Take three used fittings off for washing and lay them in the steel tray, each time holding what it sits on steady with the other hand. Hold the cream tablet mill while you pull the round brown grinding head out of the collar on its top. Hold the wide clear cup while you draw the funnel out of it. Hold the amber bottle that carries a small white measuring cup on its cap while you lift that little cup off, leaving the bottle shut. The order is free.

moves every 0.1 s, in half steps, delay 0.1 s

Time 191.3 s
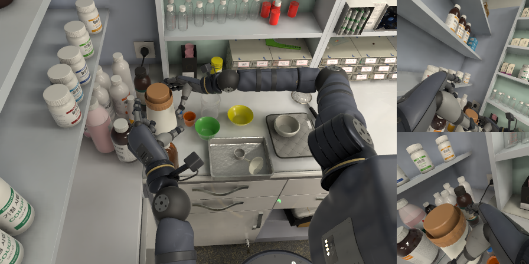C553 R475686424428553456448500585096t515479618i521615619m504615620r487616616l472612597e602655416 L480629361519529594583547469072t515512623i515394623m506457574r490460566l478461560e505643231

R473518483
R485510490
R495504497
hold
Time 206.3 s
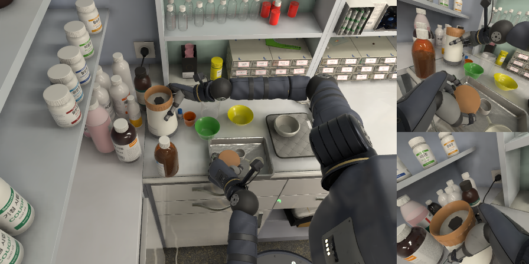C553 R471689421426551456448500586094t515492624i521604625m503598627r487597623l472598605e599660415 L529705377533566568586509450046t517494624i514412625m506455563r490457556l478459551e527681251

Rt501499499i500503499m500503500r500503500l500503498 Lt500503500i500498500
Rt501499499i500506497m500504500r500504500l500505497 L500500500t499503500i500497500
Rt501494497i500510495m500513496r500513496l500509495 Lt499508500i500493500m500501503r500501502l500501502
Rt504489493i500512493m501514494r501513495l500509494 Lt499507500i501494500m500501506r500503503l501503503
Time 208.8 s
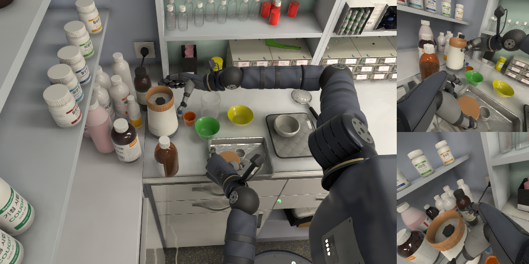C553 R481679427427554457450502587096t515479618i521615619m504615620r487616616l472611598e608650416 L526689372532566568586510450060t515505625i515402626m506456574r490459566l479461560e520674247

R508468489503520477500 L482428466e467460473
R500472487503524472500 L483432468e462448473
R496474486503526472500 L486444475e462440478
R495476488503526472500 L490460481e468442483
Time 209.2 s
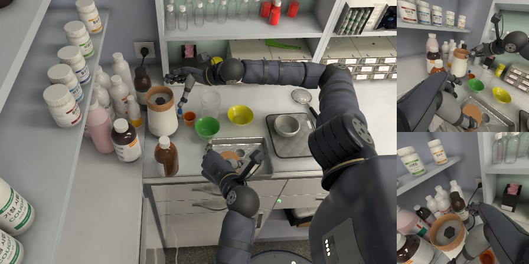C553 R482674425432566469464507593096t515479618i521615619m504615620r487616616l472611598e606650416 L523676366532565568586510450060t515505625i515402626m506456574r490459566l479461560e515667243

R493480492503526472500 L496480491e482464491
R492482494502526471500 L499494497
R492484494499526472500
R491486495499526472500
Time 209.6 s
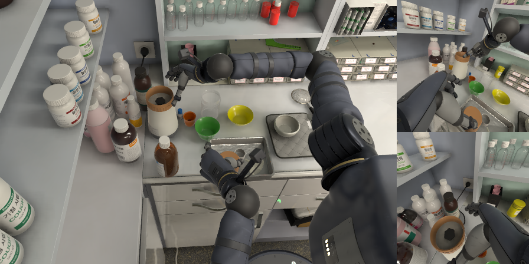C553 R481670423444581484487511599096t515479618i521615619m504615620r487616616l472611598e590640422 L522673364533566568586510450060t515505625i515402626m506456574r490459566l479461560e510659241

R491486495499526472500
R489488494499526472500
R488490496498526474500
R488492498498526474500
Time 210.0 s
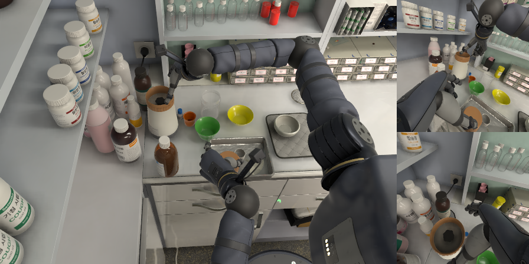C553 R480668423457590492507512599096t515479618i521615619m504615620r487616616l472611598e578632424 L522673364533566568586510450060t515505625i515402626m506456574r490459566l479461560e510659241

R485492499496526473500
R483494498496526473500
R484496496496526473500
R484496496496526473500
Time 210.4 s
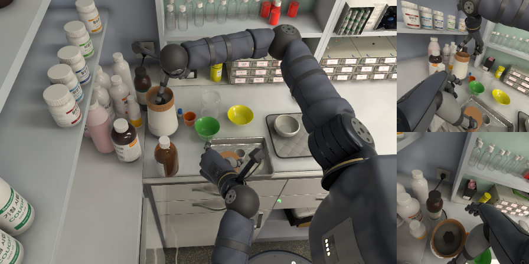C553 R477667423475597497529510595096t515479618i521615619m504615620r487616616l472611598e562622422 L522673364533566568586510450060t515505625i515402626m506456574r490459566l479461560e510659241

R481498497496526473500
R479500498496526473500e423468466
R479502498495524475500e425472462
R480502496494522477500
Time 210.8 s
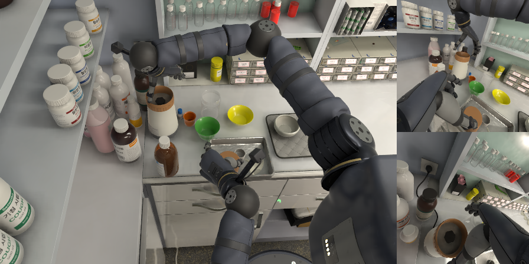C553 R474667422497600497551504586096t515479618i521615619m504615620r487616616l472611598e541613413 L522673364533566568586510450060t515505625i515402626m506456574r490459566l479461560e510659241

R484502496496518482500
R490500497498514487500
R496500500499508493500
hold
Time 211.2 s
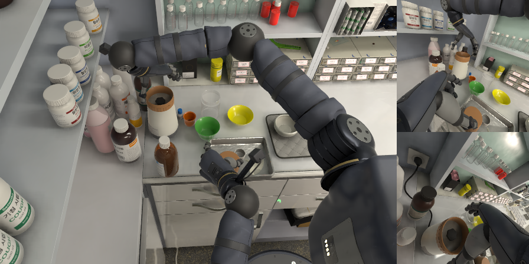C553 R471667421507600495560500580096t515479618i521615619m504615620r487616616l472611598e533612408 L522673364533565568586510450060t515505625i515402626m506456574r490459566l479461560e510659241

hold
hold
R501518498t500502500i500499500m500499500r500497502l500499501
R501538498t500512504i500494502m500496501
R500544500t500502501i500499500m500499500
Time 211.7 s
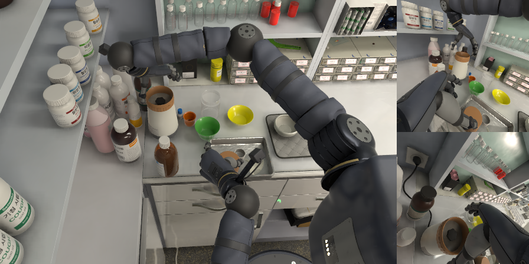C553 R472670421507600495560500580096t515481618i521614619m504615620r487614617l472610598e532614407 L522673364533565568586510450060t515505625i515402626m506456574r490459566l479461560e510659241

R500538500t500512504i500495502m500497501
R500524500t500522504i500490503m500494501
Rt501529504i499486505m500491502
Rt500489497i500507498m500503500r500499501l500499501
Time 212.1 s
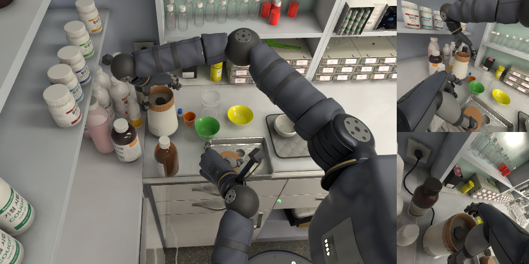C553 R471677422507600495560500580096t515494623i521607621m504611621r487613618l472610598e532616408 L522673364533566568586510450060t515505625i515402626m506456574r490459566l479461560e510659241

Rt500482496i500509498m500504500
Rt500478494i501509498m500505500r500501500l500500499
R502500501t500495499i500499501m500498502r500496502l500493504 L500500500
Rt500503502i500495503m500496503r500494503l500493505
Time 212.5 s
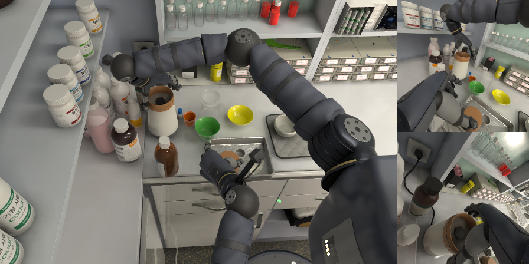C553 R471677422507600495560500580096t515483620i521612621m504612622r487612619l472609599e532616408 L522673364533566568586510450060t515505625i515402626m506456574r490459566l479461560e510659241

R499498497t500506503i500493503m500495503
Rt500505503i500494503m500495502r500495501l499496502
Rt500505502i500495502m500494501r500495500l499500500 L502500501
Rt500505502m500495500r500495500l500501499
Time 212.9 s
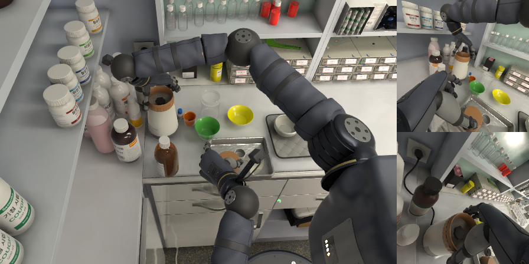C553 R471677421507600495560500580096t515486622i521605624m504606625r488606622l472600604e532616408 L522673364533565568586510450060t515505625i515402626m506456574r490459566l479461560e510659240

Rt500503501i500496501m500496500r500495500
Rm500496500r500495500l500502499
Ri500501500m500495500r500495500l500502499
Rt500499500r500495500l500505497
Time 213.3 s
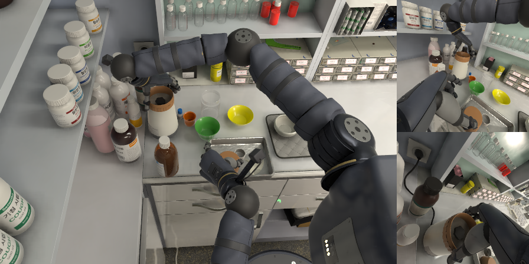C553 R471677421507600495560500580096t515489623i521601626m504600626r488598622l472602603e532616408 L522673364533565568586510450060t515505625i515402626m506456574r490459566l479461560e510659241

Rm500495500r500495500
Rm500495500r500495500
Rt500502501i500499501m499500500r500501500
Rt500516504i500491502m500497500r500502500
Rt501533505i499483504m500493500l500499500
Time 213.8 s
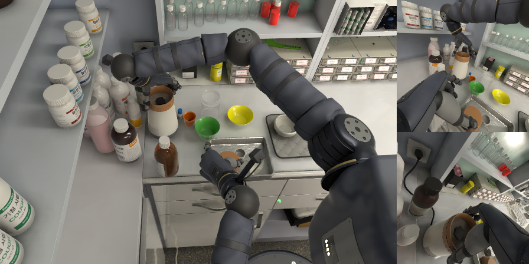C553 R471677422507600495560500580096t515488623i521603625m504596625r488592622l472607600e532616408 L522673364533566568586510450060t515505625i515402626m506456574r490459566l479461560e510659241

Rt501545503i499478504m500488500l500499501
Ri499478503
Ri499477502m500485499r500499500
Rl500498501
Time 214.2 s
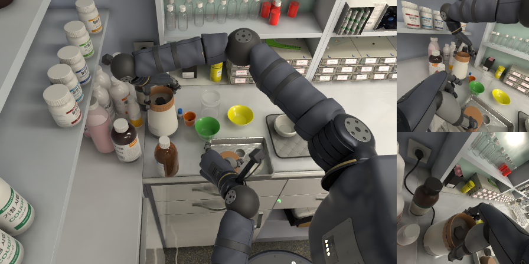C553 R471677421507600494560501580087t515496625i521599626m504596626r488594622l472606601e532616408 L522673364533565568586510450060t515505625i515402626m506456574r490459566l479461560e510659241

Rm501483499l500497502
R502500501
R502488501l501500500
R502474501l500499500
R500464500l500498501
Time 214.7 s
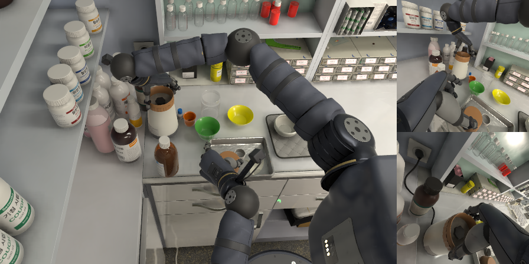C553 R471676421507600494560500580084t516497625i522596626m504596626r488594622l472603603e532616408 L522673364533565568586509450060t515505625i515402626m506456574r490459566l479461560e510659241

R502460496
R503464495r500499500l500497502e501486498
Re499488497
R501488498
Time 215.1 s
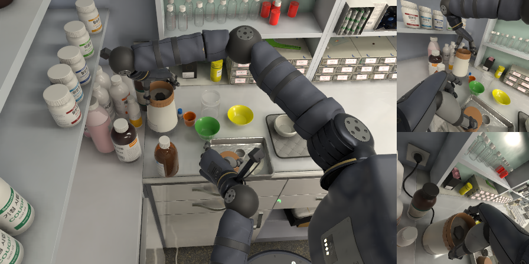C553 R471671422507600494560500580084t516498626i522596626m504596626r488594622l472599605e532614408 L522673364533566568586509450060t515505625i515402626m506456574r490459566l479461560e510659241

hold
R501488498
R502464496
R502440496500498500500t499535500m501482498
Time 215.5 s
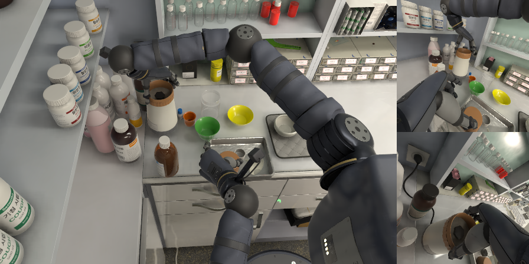C553 R471670422507600494560500580084t516498626i522596626m504596626r488593622l472597606e532613407 L521673364533566568586509450060t515505625i515402626m506456574r490459566l479461560e510659241

R507438508500486500500
R511450522500474500500r500494500
R517468532500466500500
R518480534502464501500
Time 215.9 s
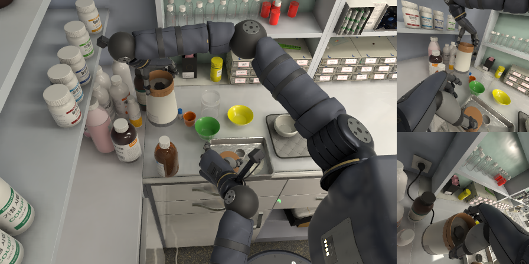C553 R472660424508600495551500586083t515498626i522596626m504596626r487593621l472597606e536610409 L521673364533565568586509450060t515505625i515402626m506456574r490459566l479461560e510659241

R516486534502464501500i498481502r501498500e544502524
R514486528500464500500e543502521 L502498496
R512486524500464500500e542508520
R513488523503464499500e540514519
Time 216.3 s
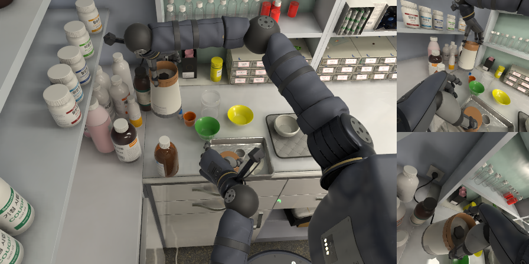C553 R475659432509600497526501597083t515498625i522596626m504596626r488592621l472597606e545611414 L522673364533566568586509450060t515505625i515402626m506456574r490459566l479461560e510659241

R511490522503464499500e541516517
R511492522500464500500e539518516
R509492521500464500500e542520515
R510492519502464501500e540522514
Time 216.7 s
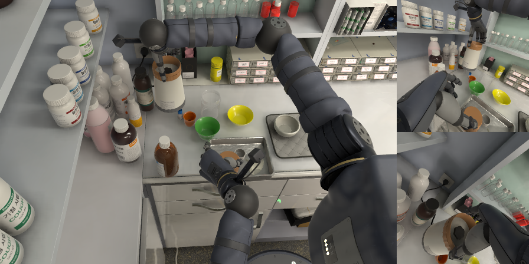C553 R477658438510600500495501600083t515498625i522596627m504596626r488592621l472597606e556616420 L521673364533566568586509450060t515505625i515402626m506456574r490459566l479461560e510659241

R510492519502464501500e541522513
R510490519500462500500
R508492518500462500500
R509492516502464501500
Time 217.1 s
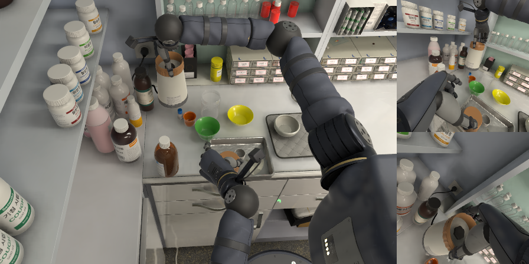C553 R479658443510599502471501596083t515498625i522596627m504596626r488592621l472597606e562620422 L522673364533566568586509450060t515505625i515402626m506456574r490459566l479461560e510659241

R508492515502464501500
R507492513502464501500
R510494512502464501500
R510494512501464503500
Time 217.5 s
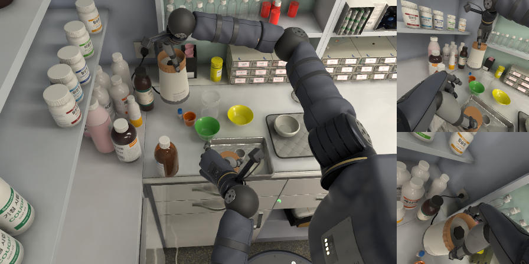C553 R480659447509599505446501584083t515498625i522596627m504596626r488592621l472597606e569626423 L522673364533566568586509450060t515505625i515402626m506456574r490459566l479461560e510659241

R510494512501462503500t500534501i497481502m501482499r500497501
R508494511502462501500
R508496511502464501500
R507496508501464503500r501495500
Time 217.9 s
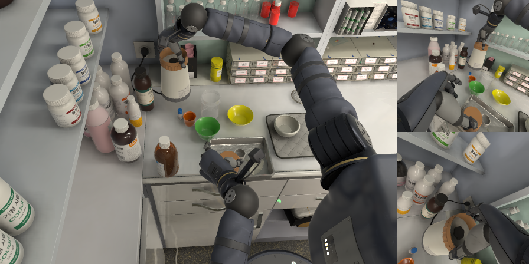C553 R482659450507599508424501565084t515497625i521596627m504596626r487592622l472597606e575631424 L522673364533566568586509450060t515505625i515402626m506456574r490459566l479461560e510659241

R508498506501464503500e514522499
R508502506500462500500e510518498
R505504507500462500500i498482501m501483498r501499500e505514498
R505504507500462500500e503508499
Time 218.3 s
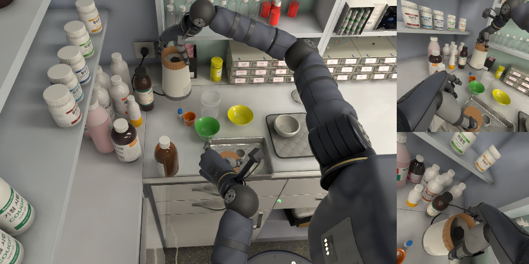C553 R483661453504599509409500542084t516497625i521596627m504595626r487591622l472597606e579635424 L521673364533566568586509450060t515505625i515402626m506456574r490459566l479461560e510659241

R506504506499464502500e504502500
R506506506499464502500r501496500e503502499
R508512511500464500500
R508516515500468500500
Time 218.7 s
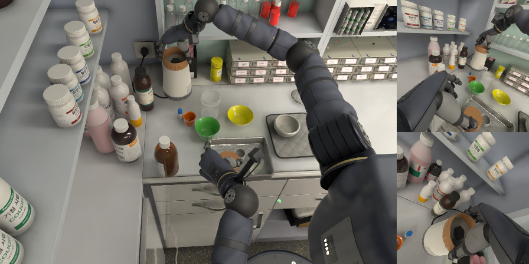C553 R484665456501600510401500512083t516497625i521595626m503595626r487592622l472597606e579636423 L522673364533566568586509450060t515505625i515402626m506456574r490459566l479461560e510659241

R506516514500474500500t498534501r501498501
R505512512500480500500
Rr501496500
R502492496502496501500
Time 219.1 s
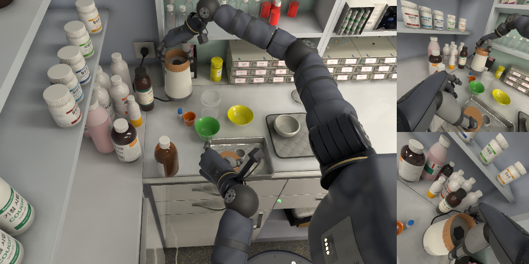C553 R485670460500600509400500496083t516497625i521595626m503595626r487592622l472597606e578635423 L521673364533566568586509450060t515505625i515402626m506456574r490459566l479461560e510659241

hold
hold
R502490496
Rt497534501m502483499r501497500
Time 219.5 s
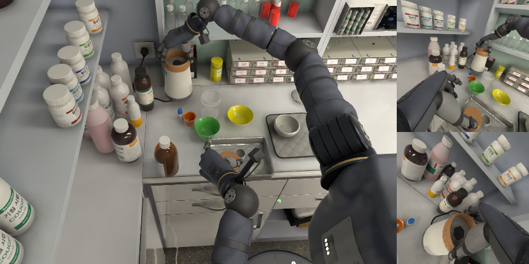C553 R485670460500599510400500494084t516497625i521595626m503595626r487591622l472597606e578635423 L521673364533566568586509450060t515505625i515402626m506456574r490459566l479461560e510659241

hold
R503486495
hold
hold
hold
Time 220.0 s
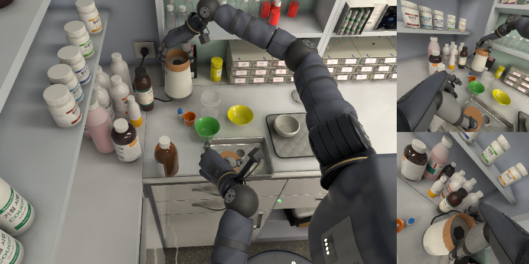C553 R485670460499599510400500494084t515497625i521595626m504596626r487592622l472597606e578635423 L521673364533566568586509450060t515505625i515402626m506456574r490459566l479461560e510659241

R502506496
R501522498
R502524496
R502514496
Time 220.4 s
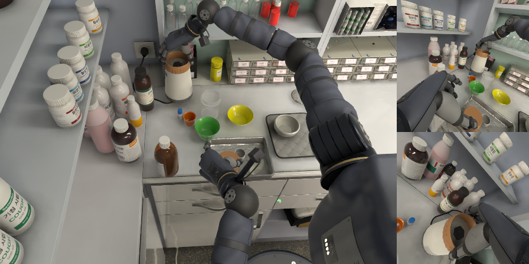C553 R485674460500600510400500494084t514497625i521595626m504596626r487592622l472597606e579636423 L522673364533566568586509450060t515505625i515402626m506456574r490459566l479461560e510659241

R502502496
hold
hold
hold
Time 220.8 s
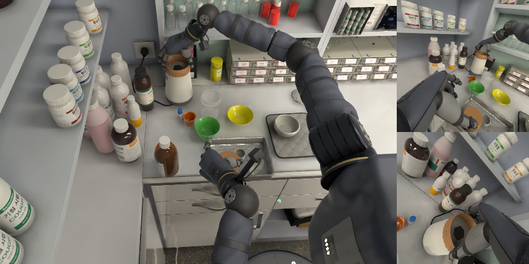C553 R485676460500599510400500494084t514497625i521595626m504596626r487592622l472597606e579636423 L522673364533566568586509450060t515505625i515402626m506456574r490459566l479461560e510659241

R502498496t499516502i499492501m501491500r500498500
Rt500501500i500499500m500500501r500500501
Rt500499500i500501500m500502500r500502500l500501499
Rt500498500i500501501m500502500r500503500l500502499
Rt500498500i500503500m500504500r500504500l500504498
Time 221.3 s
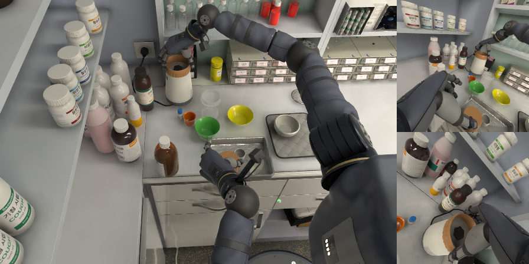C553 R485676460499599510400500494089t514493624i521597626m504597627r487593622l472597606e579636423 L522673364533566568586510450060t515505625i515402626m506456574r490459566l479461560e510659241

Rt500495498i500508497m500510498r500512500l500507496
Rt500489494i500513494m500512496r500516497l500507496
Rt500487493i500511495m500510496r500513496l500507495
R500500500t500494497r500507497l500505497
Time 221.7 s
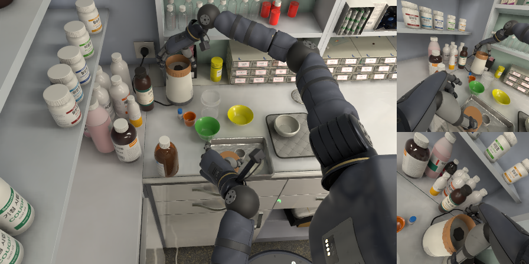C553 R485676460499599510400500494096t515484621i521608622m504608624r487608621l472606601e579636423 L522673364533565568586510450060t515505625i515402626m506456574r490459566l479461560e510659240

Rt500500501
Rt502503502
Rt501502501
Rt500501500
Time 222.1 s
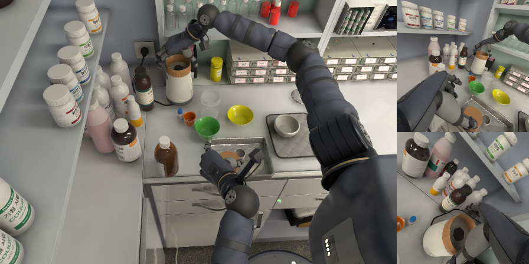C553 R485676460499599510400500494096t516482620i521611621m504612623r487612619l472609599e579636423 L522673364533565568586510450060t515505625i515402626m506456574r490459566l479461560e510659240

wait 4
R499502502
hold
hold
hold
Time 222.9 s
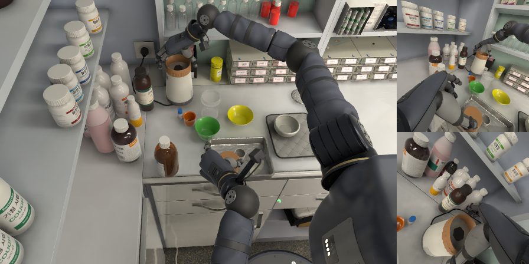C553 R485676460499599510400500494096t515483620i521611621m504612622r487612619l472609599e579636423 L522673364533566568586510450060t515505625i515402626m506456574r490459566l479461560e510659240

R499474497
R502448492498502499500
R511436479490508502500
R523438465483514502500
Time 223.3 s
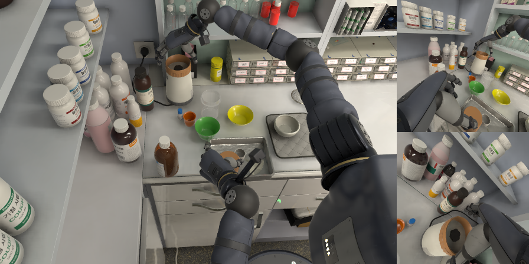C553 R485669459500600509400500495096t515483620i521611621m504612622r487612619l472609599e579635423 L522673364533565568586510450060t515505625i515402626m506456574r490459566l479461560e510659241

R532450453478518504500e522532496
R537460447473520504500e526538494
R536466445470522505500e526534494
R536466445470522502500e528534490
